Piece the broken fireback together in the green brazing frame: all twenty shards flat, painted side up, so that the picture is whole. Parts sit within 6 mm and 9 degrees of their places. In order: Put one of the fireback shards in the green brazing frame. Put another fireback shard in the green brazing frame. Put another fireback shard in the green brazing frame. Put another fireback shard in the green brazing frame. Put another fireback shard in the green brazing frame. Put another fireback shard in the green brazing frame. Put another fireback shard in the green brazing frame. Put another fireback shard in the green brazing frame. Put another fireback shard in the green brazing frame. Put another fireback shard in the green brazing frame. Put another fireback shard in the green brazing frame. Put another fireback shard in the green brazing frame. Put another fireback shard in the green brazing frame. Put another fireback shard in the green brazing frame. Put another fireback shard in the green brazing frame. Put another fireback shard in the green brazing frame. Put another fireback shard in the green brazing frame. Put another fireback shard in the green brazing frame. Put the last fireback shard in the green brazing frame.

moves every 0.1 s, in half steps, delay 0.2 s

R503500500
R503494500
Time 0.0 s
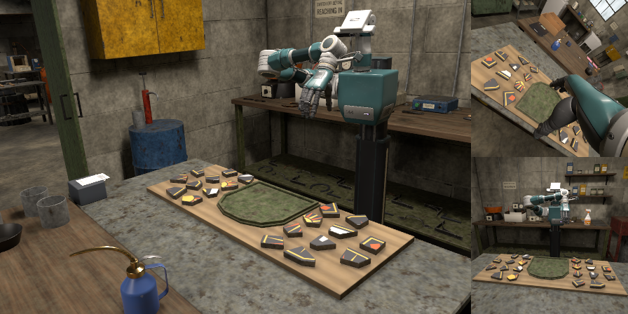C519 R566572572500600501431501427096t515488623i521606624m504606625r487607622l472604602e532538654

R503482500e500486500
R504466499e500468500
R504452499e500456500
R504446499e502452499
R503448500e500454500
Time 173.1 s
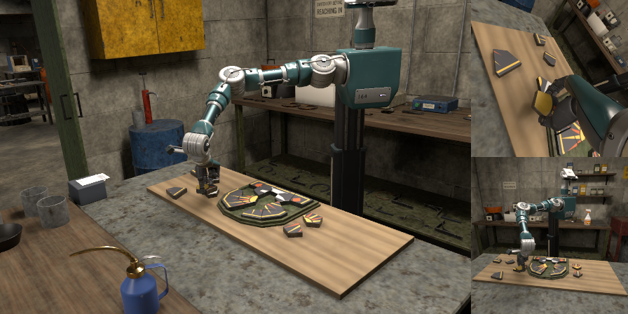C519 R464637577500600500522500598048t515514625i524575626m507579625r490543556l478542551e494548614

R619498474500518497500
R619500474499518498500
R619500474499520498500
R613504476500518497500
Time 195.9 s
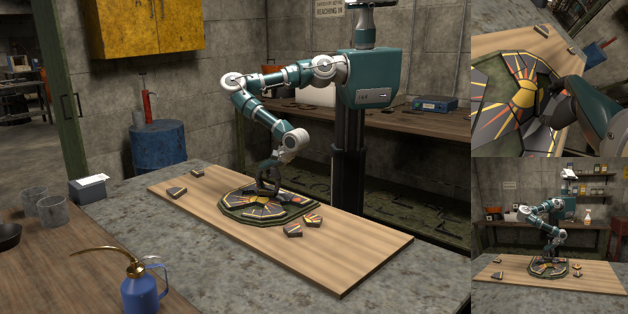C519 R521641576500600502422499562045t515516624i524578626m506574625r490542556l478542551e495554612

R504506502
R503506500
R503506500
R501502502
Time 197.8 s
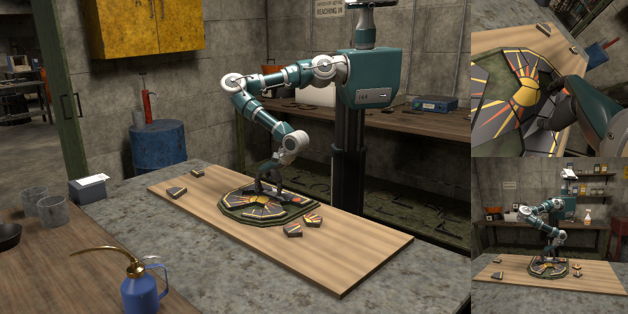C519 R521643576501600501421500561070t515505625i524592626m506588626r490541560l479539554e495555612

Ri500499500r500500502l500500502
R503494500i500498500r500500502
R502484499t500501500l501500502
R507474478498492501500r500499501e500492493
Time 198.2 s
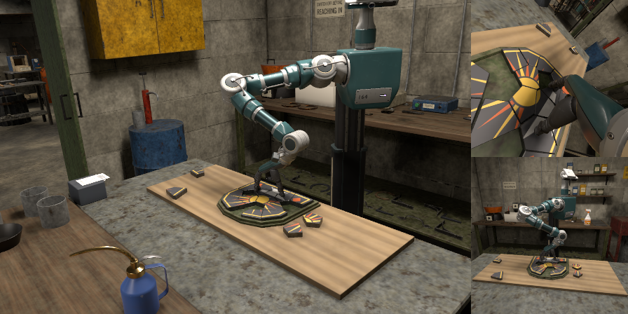C519 R521643576501600501421500561093t515493625i524602626m506599626r490541564l478539556e495555612

R515468445498482501500r500499501l501500502
R522472413500470500500l500500501
R525484401500464500500
R525492397500460500500
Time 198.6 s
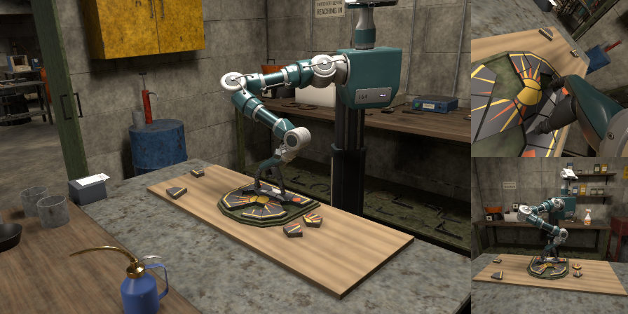C519 R522640574501600501419500558091t515494625i524600626m506600626r490541566l479539559e495555610

R525496397498458501500
R525498397498458501500
R526498398498458501500
R526500398498458501500
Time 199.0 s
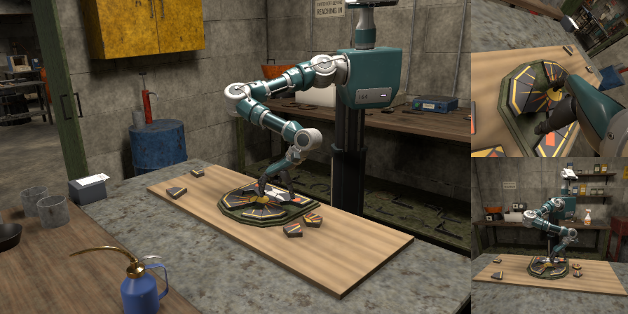C519 R527637551501600501405500532091t515494625i524600626m506600626r490540566l479539559e499563599

R525504397498458501500
R522510403498460501500
R520518417497464500500
R516524440497472500500
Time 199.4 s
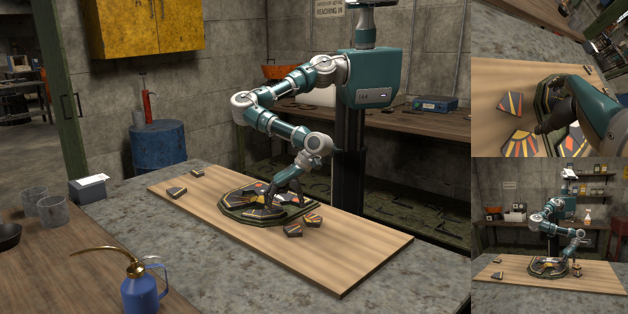C519 R531637530500600502400500504091t515494625i524600626m506600626r490540566l479539559e505569588

R508524467497480500500
R504518488498488501500
R502510499
hold
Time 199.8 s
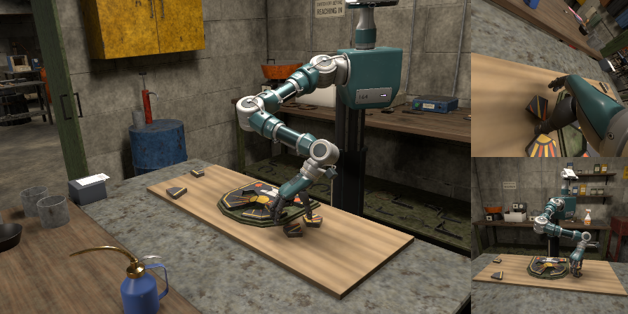C519 R534641516500600501401501484091t515494625i524600626m506600626r490540566l479539559e509572582

hold
hold
R502510503499502498500t500505500i500495500m500495500
R502524503t500510500i500489500m500489500
R503532505t500511500i500489500m500489500
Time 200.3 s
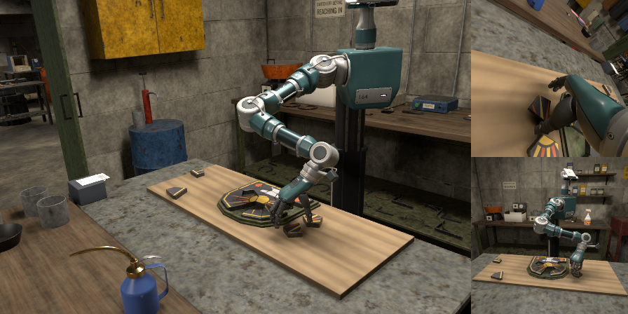C519 R534643516500600501402500482091t515494625i524600626m506600626r490540566l479539559e509572582

R502530503t500510500i500490500m500488500
R502518503t500510500i500489500m500488500
Rt500510500i500489500m500488500
Rt500509500i500489500m500488500
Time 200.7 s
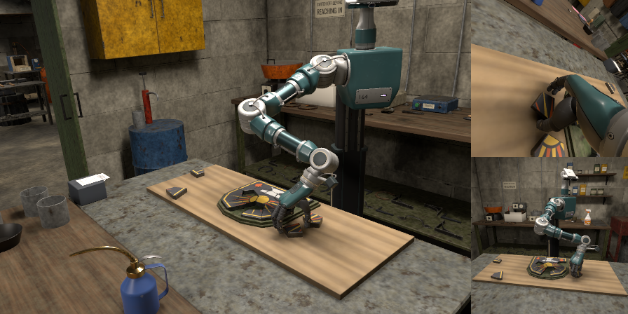C519 R535648516501600501402501482067t515505625i524588626m506587626r490540566l479539559e510574582

R501498502t500509500i500488500m500500499
R501498502t500497500i500487500
Rt500511498i499495499m500493498r500500499l500500499
Rt502527494i498489496m500484496r500500497l501500497
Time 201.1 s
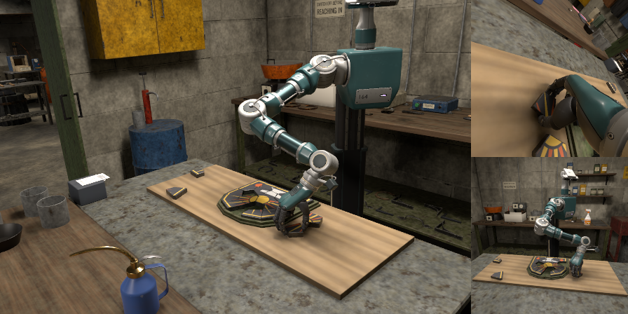C519 R534649516501600501402501482048t515514625i524575626m506577626r490540566l479539559e510575582

Rt504541488i498486495m500480494
Rt504538490i498484496m500483495r500500497
Rt504538489i498481496m499480495r500500497l501501498
Rt503538489l501500498
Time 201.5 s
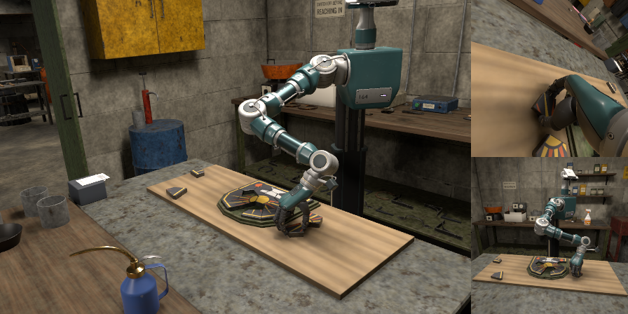C519 R535649516501600501402501482045t515515624i524574625m507575625r490540564l479539557e510575582

R501494502i498481495m499480494r500500497l500500498
R501488502r500500497l500500498
R500470507500502500500
R496446515500506500500r500501497l500501498
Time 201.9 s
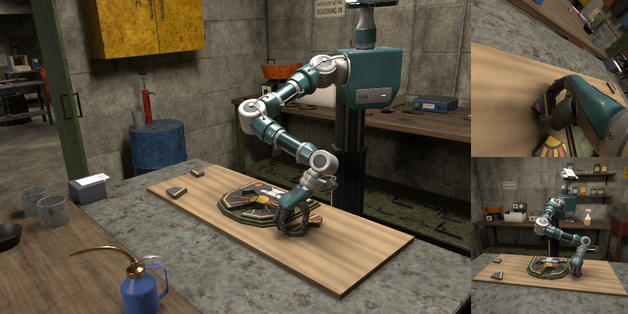C519 R534649516501600501402501482044t515515625i524573626m506575625r490540560l479539554e510575582

R487436536498522501500
R471446567500546500500
R460466592500562500500r499501499l500501499
R454484601500570500500
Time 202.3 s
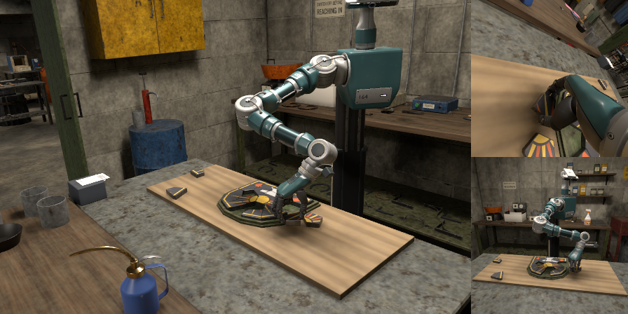C519 R532640521500600500400500492044t515515625i524573626m506575625r490541557l479540552e508571584

R456494600500572500500
R456498600502572499500r500501499l500501499
R456500600502570499500
R454500601503570500500
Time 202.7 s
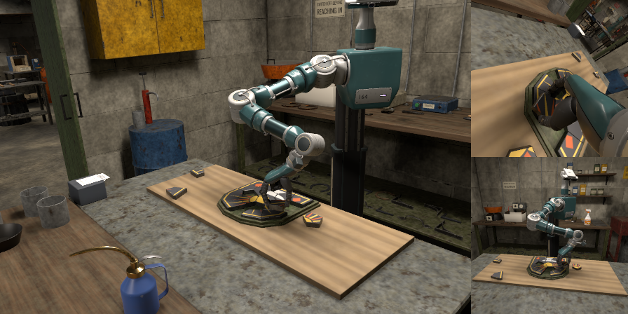C519 R523637540500600499408500539044t515515625i524573626m506575625r490542557l478541551e502567593

R456498600501572502500
R456498600500572500500
R456500600500570500500
R456502597502568499500
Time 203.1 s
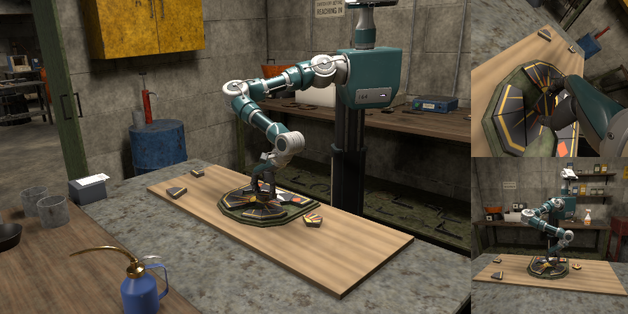C519 R514637559499600500436500577044t515515625i524573626m506575625r490542556l478542551e497560604

R459504588502564499500
R466508573500554500500
R477512553500540500500
R487512534500526500500
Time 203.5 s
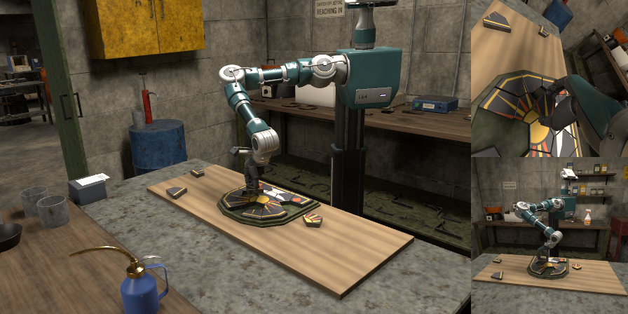C519 R506638578500600500477500597044t515515625i524573626m506575625r490542556l478542551e494548615

R494508516502514499500
R500504507
hold
hold
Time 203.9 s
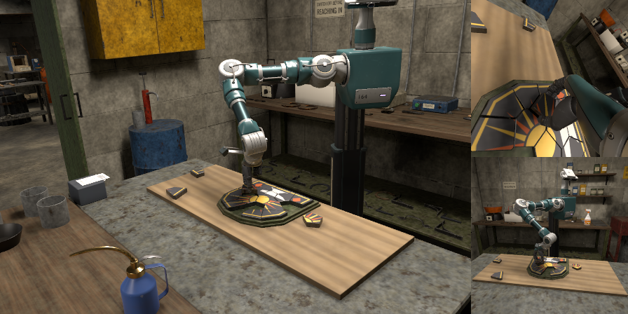C519 R503641583500600501494499600044t515515625i524573626m506575625r490542556l478542551e493543619

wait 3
R503500500497502500500
R502502499
R503504500497502500500
R503504500
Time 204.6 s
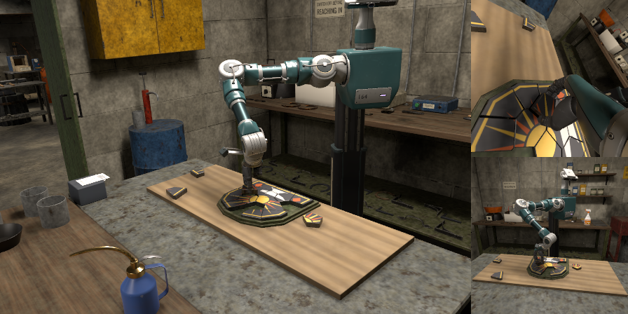C519 R503641583500600501494499600044t515515625i524573626m506575625r490542556l478542551e493543619

R503504500
R501504502
hold
hold
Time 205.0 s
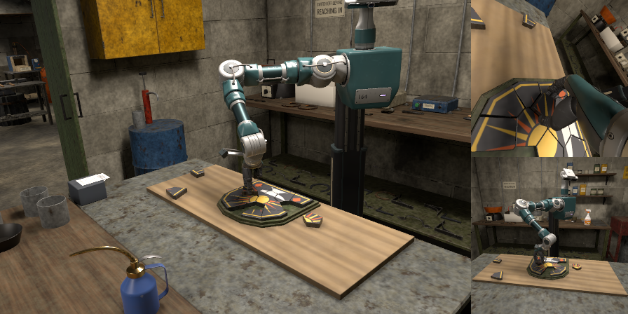C519 R503642583501600499495501600044t515515625i524573626m506575625r490542556l478542551e493544618

hold
R503498500t501520496i499491498m500490497
Rt500499500i500499500m500499500
Ri500501500m500501500
R501496502t500499500i500502500m500501500
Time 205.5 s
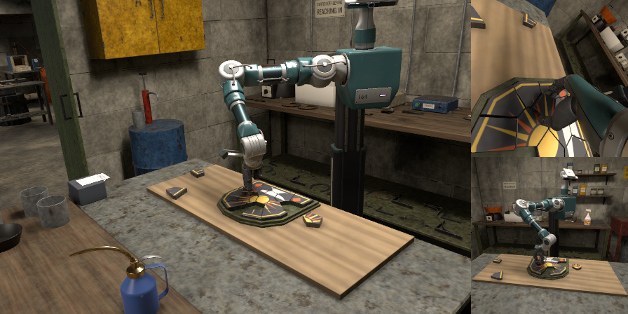C519 R503643583501600499495501600045t515514625i524573626m506575625r490542556l478542551e493544618

Rt500499500i500502500m500502500
Rt500497500i500506500m500505500r500499502l500499502
Rt500493500i500511500m500510500r500499504l500499503
Rt500489500i500515500m500514500l501498506
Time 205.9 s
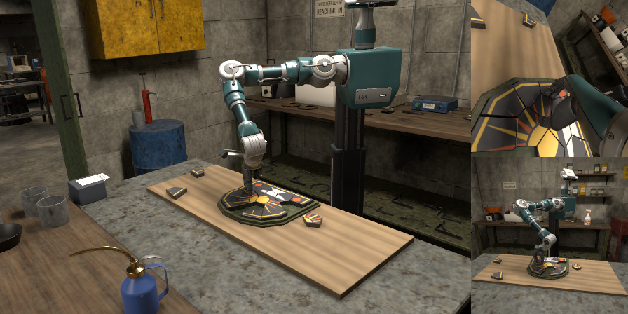C519 R503643583500600499495501600048t515513625i524575626m506576626r490542556l478542551e493544618

Rt500486500i500517500m500517500r500499506l501499503
Rt500485499i500514500m500517499
Rm500510500r500499505l500500502
Rt500495500i500505500m500505500r500500502
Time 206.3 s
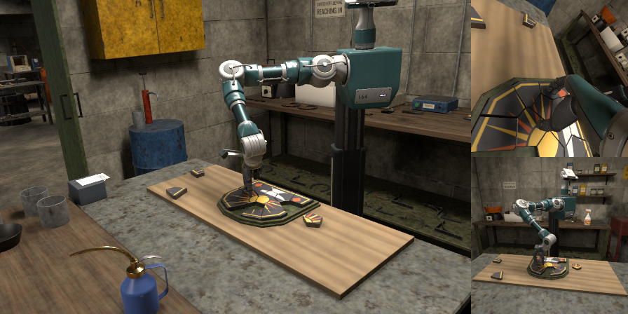C519 R503643583501600499495501600075t515502625i524591626m506591626r490541561l478540556e493544618

Rm500501500r500500502
Rl500500502
R502494503
R501484504
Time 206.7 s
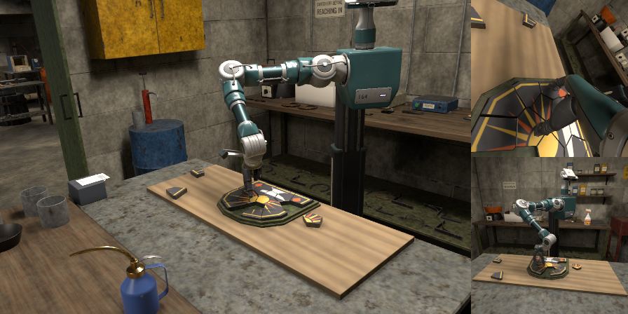C519 R503643583501600499495501600095t515491624i524601626m506602626r490540565l478540557e493544618

R487474519500506500500l501499501
R465468547500516500500
R448472571500528500500e504440544
R440482582500536500500e507446544
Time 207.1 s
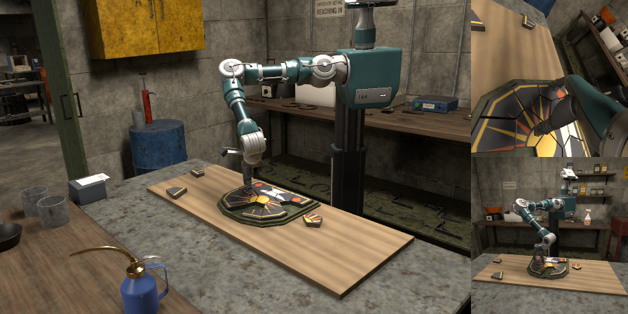C519 R503641583501600499495501600095t515492624i524602626m506602625r490540566l478540559e493542620

R439494580500540500500e508456539
R438498581501540502500
R439498580501540502500
R442498581500540500500
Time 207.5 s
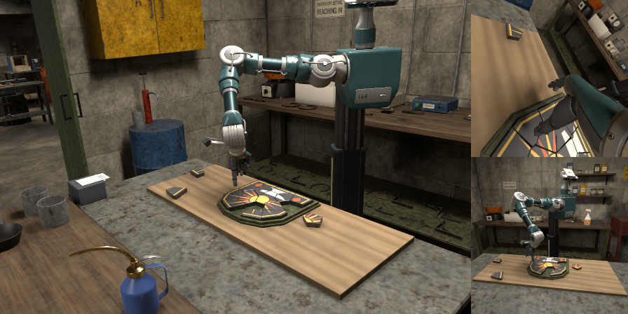C519 R491637599501600499519500598095t515492624i524602626m506602625r490540566l479539560e495531628

R442498581500540500500
R439498580500540500500
R439498580502542499500
R441498579502542499500
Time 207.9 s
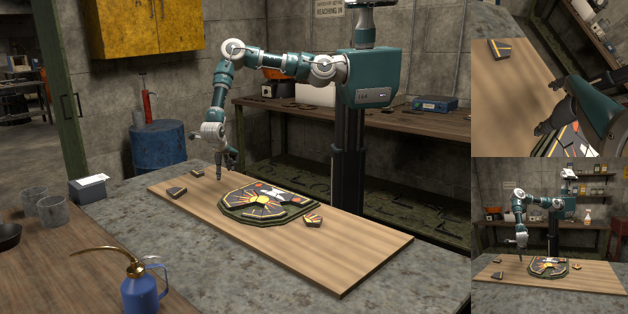C519 R481637613500600500542500591095t515492624i524602626m506602625r490540566l479539560e496525632

R442498578501540502500e495524506
R442500578501540502500
R444502579500540500500
R442504581502540499500
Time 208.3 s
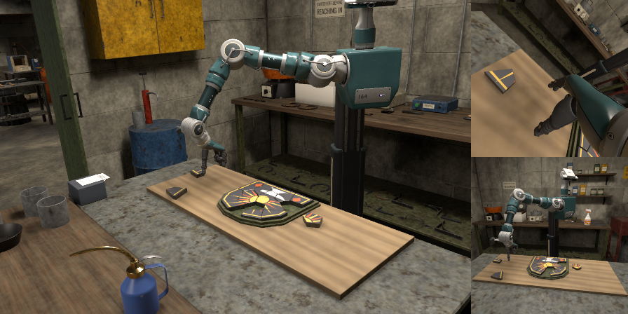C519 R467637631500600500569499572095t515492624i524602626m506602625r490540566l479539560e496526634

R450508568500536500500
R462512549501528502500
R475514537501522502500
R481514526501516502500
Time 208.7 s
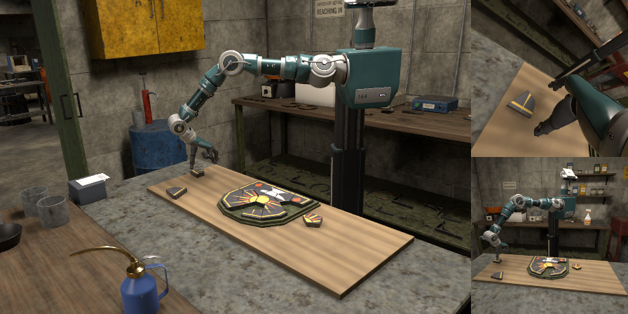C519 R456638645501600501585499553095t515492624i524602626m506602625r490540566l479539560e494535631

R488514514500512500500
R497516507500508500500
R506512505500506500500
R508502501
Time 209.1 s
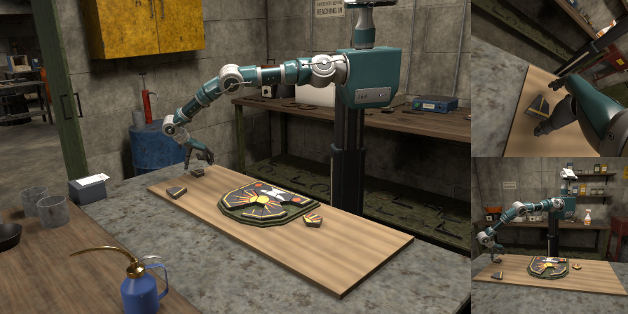C519 R450641652501600501592499540095t515492624i524602626m506602625r490540566l479539560e493549622

hold
hold
hold
hold
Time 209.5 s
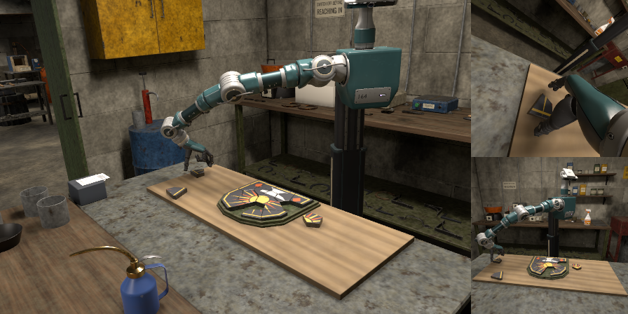C519 R449643653501600501593499536095t515492624i524602626m506602625r490540566l479539560e494554620

R510506493t500505500i500498500m500496500
R513518491t500510500i500493500m500490500
R513528491t500512500i500491499m500488500
R511526495500500503500t500511500i500491499m500488500e502530503
R510516497t500512500i500490500m500488500
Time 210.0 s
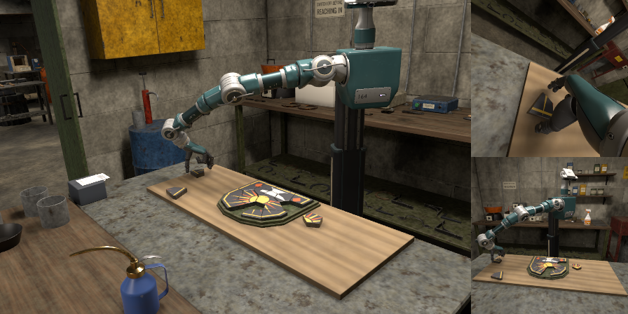C519 R449645652501600501593499536082t515499625i524596626m506595625r490540566l479539560e494556620

Rt500513500i500487500m500488500
R507496500t500511500i500488500m500488500
Rt500510500i500489500m500488500
Rt500496500i500495500m500488500
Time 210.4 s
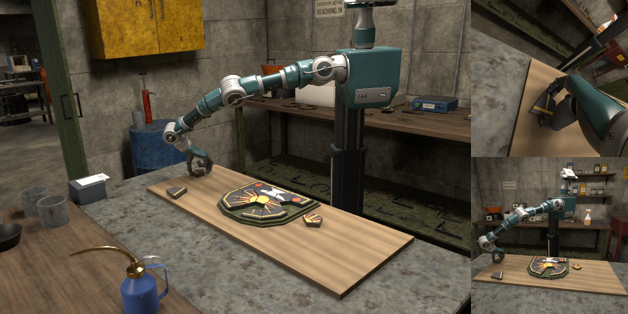C519 R450649652500600501593500537057t515512625i524585626m506582625r490540566l479539560e494558620

Rt500499500i500499500m500497500
R506496498500500500500t501514498i499494499m500496498r500500499l500500499
Rt502532493i499489498m499492496r500500497l500500497
Rt503540489i498483497m499486494
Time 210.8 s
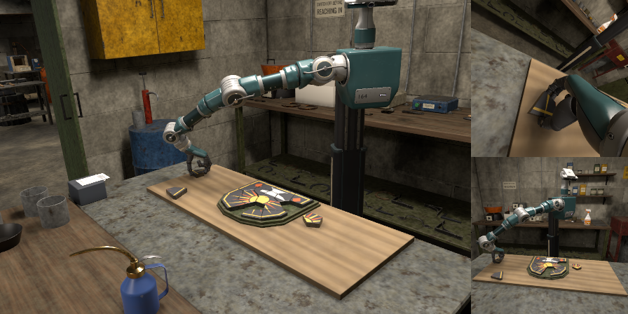C519 R450649652500600501593500536049t515511625i524578626m506572626r490540566l479539560e494558620

Rm499485494r500500497l501500497
Rt504538488i498479495m500481493r500500497l501501498
Rl501501498
Rr500500497l500500498
R506490498l500500498
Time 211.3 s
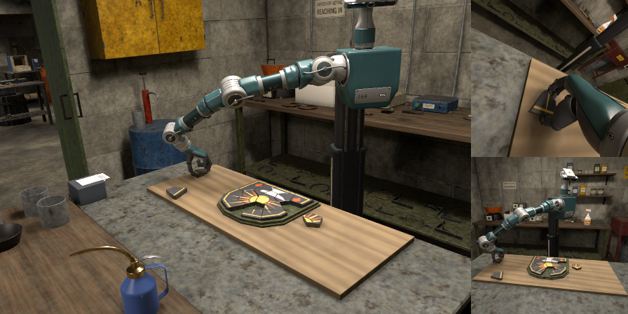C519 R450649652500600501593500536044t514516624i523578625m506573625r490540562l479539556e494558620

R506478498r500501497l500500498
R509456491
R515436480l500501498
R529434448r499501498
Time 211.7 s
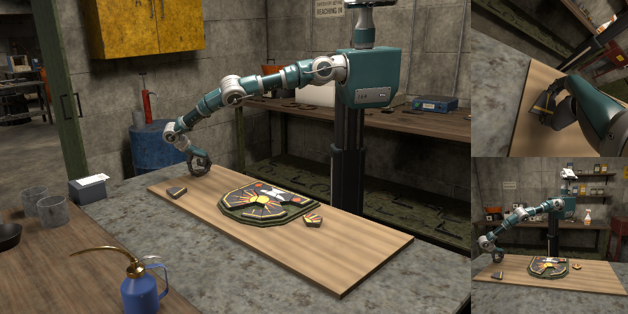C519 R450648652500600501593500537044t515516624i524577625m507573625r490540559l479540554e494557620

R543448415501498502500e502406523
R551470392501494502500e505436507
R555486385502494499500r500502499l500501499
R554494376499494498500
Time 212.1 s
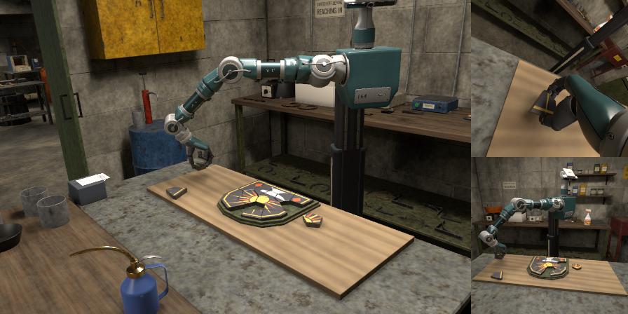C519 R454637643499600500593501537044t515516624i523577625m507573625r490541557l478541551e494536627

R552496387500494500500
R552498387500494500500
R553498389499496498500
R553498389499496498500
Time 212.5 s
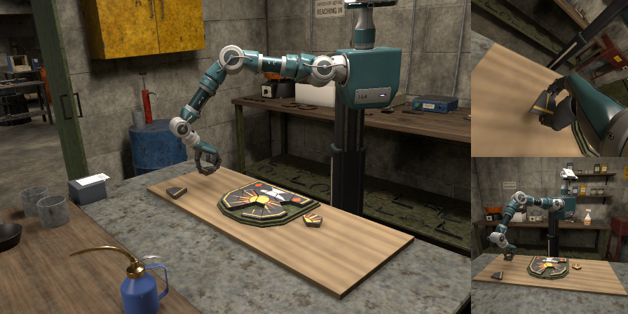C519 R464636620500600501591500542044t515516624i523577625m507573625r490543556l478542551e495529627

R553498389497494500500
R553496389497494500500
R553496389499494498500
R553496389500496500500
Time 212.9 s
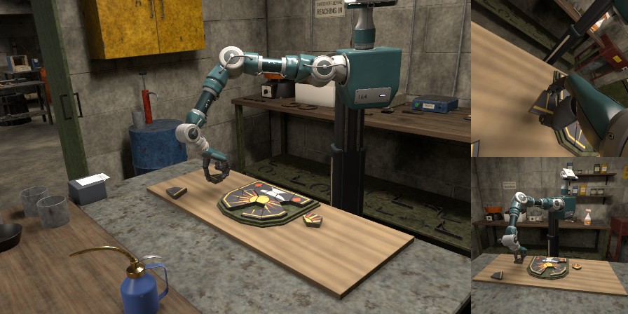C519 R474636598500600501589499545044t515516624i523577625m507573625r490543556l478542551e494532624

R552498390500496500500
R553500389500494500500
R553502391500494500500
R548506402498496501500e513572442
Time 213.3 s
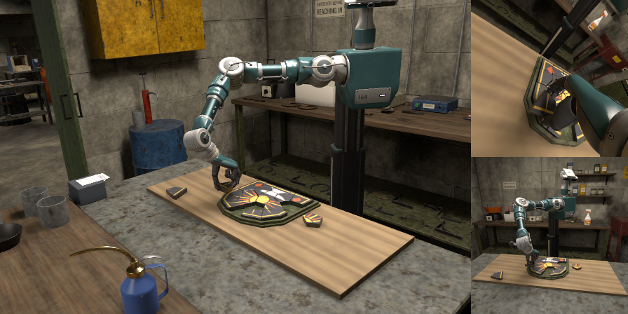C519 R484636575500600501587499549044t515516624i523577625m507573625r490543556l478542551e493543618

R541512419497496500500e517558444
R529516448e514542451
R518518473500498500500
R507510493
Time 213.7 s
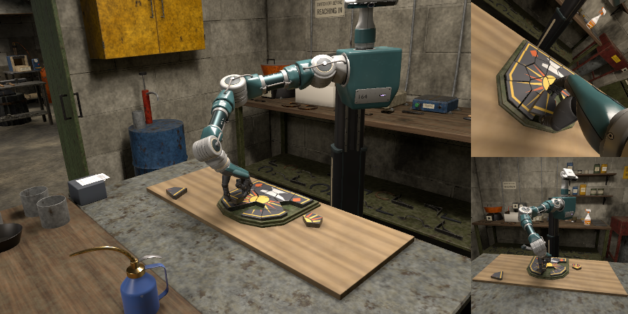C519 R493638555500600501585499552044t515516624i523577625m507573625r490543556l478542551e496557608

hold
hold
R504496502
R503500500498498501500
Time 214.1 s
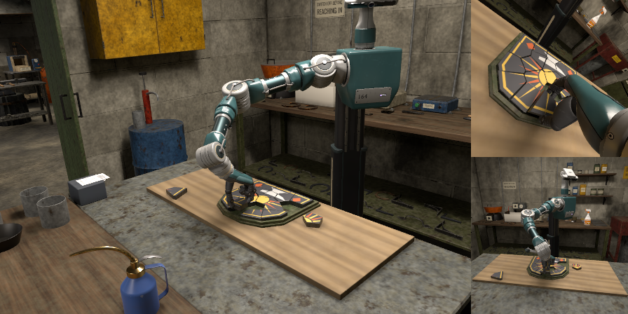C519 R495641551500600501585499553044t515516624i523577625m507573625r490543556l478542551e497560604

R503502500
R504506502498498501500
R504506502
R504508502
